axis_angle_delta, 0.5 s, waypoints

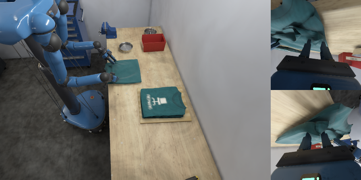R 428 -107 918, 36 56 -74, -84 54 0, 35. L 429 102 924, 62 -30 -72, 43 90 -1, 34. Base. Camera 443 -1025 1991, 11 57 -81, 99 -15 3

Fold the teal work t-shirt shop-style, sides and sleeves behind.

right position: 0.0 0.0 0.0; rotation: -0.49 -0.12 0.87 0.4; gripper: 2.5
left position: 0.0 0.0 0.0; gripper: 2.4
base: 0.0 0.0 0.0
